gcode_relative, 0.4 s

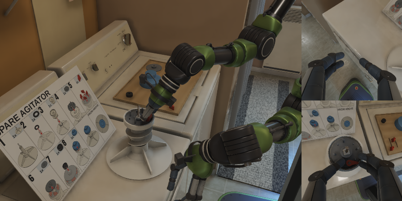R 545 275 198, 42 -28 -86, -26 -95 17, 32, tips 0 -25 145, 12 23 146, -12 24 147. L 400 520 137, 39 31 -87, 62 -79 0, 36, tips 0 27 146, 12 -26 147, -12 -26 147. Base. Camera 341 1038 776, 21 -80 -56, -97 -26 1

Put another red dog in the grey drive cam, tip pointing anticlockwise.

T1 G91 G1 X-14.7 Y-18.1 Z30.1 A6.2 B0.6 C2.1 S36.7
T1 M100 (thumb) 0.0 -2.8 0.0
T1 M100 (index) 0.0 2.2 -0.2
T1 M100 (middle) 0.0 1.6 0.0
T2 G91 G1 X0.1 Y0.4 Z-0.2 A0.0 B0.0 C0.0 S36.2
